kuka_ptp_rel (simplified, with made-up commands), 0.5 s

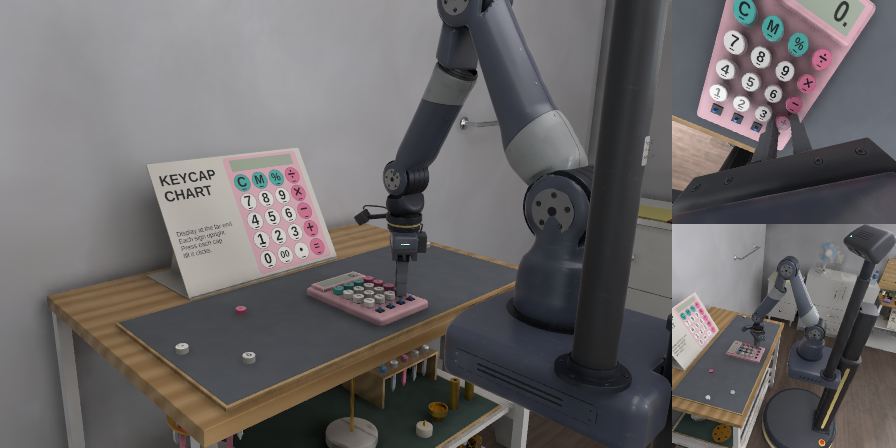R joints 2 39 113 0 28 -47, 398 -10 46, 1 0 -100, 71 -70 0, 20. Torso joints 520. Base. Camera -334 840 474, 71 -65 -26, -67 -74 1

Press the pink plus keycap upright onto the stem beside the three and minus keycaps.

PTP_REL {A1 0.00, A2 0.52, A3 -0.06, A4 0.00, A5 -0.46, A6 0.00}
GRIP(0.0)
